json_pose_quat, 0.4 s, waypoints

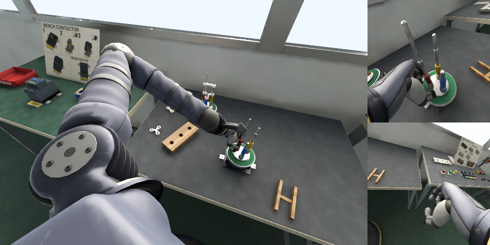R 360 -399 242, 0 26 -97, 100 0 0, 11, tips 17 28 106, 18 66 108, 6 43 74, -10 40 66, -21 39 59. L 497 191 84, 5 -42 -91, -99 -12 0, 4, tips 20 -31 108, 18 -58 109, 6 -44 64, -10 -40 57, -21 -40 52. Base. Head 50 47. Camera 102 61 605, 44 52 -73, 76 -65 0
{"right": {"position": [0.360, -0.399, 0.242], "rotation": [0.091, -0.700, -0.702, -0.091], "gripper": 0.011, "thumb": [0.017, 0.028, 0.106], "index": [0.018, 0.066, 0.108], "middle": [0.006, 0.043, 0.074], "ring": [-0.010, 0.040, 0.066], "little": [-0.021, 0.039, 0.059]}, "left": {"position": [0.497, 0.191, 0.084], "rotation": [0.142, 0.729, -0.650, 0.163], "gripper": 0.004, "thumb": [0.020, -0.031, 0.108], "index": [0.018, -0.058, 0.109], "middle": [0.006, -0.044, 0.064], "ring": [-0.010, -0.040, 0.057], "little": [-0.021, -0.040, 0.052]}, "base": [0.000, 0.000, 0.000], "head": [0.865, 0.818]}

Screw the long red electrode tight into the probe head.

{"right": {"position": [0.360, -0.400, 0.241], "thumb": [0.017, 0.029, 0.106], "ring": [-0.010, 0.040, 0.065]}, "left": {"position": [0.495, 0.189, 0.082], "rotation": [0.166, 0.627, -0.749, 0.138], "gripper": 0.000, "thumb": [0.019, -0.048, 0.097], "index": [0.022, -0.040, 0.098], "middle": [0.006, -0.044, 0.063], "ring": [-0.010, -0.041, 0.056], "little": [-0.021, -0.042, 0.051]}}
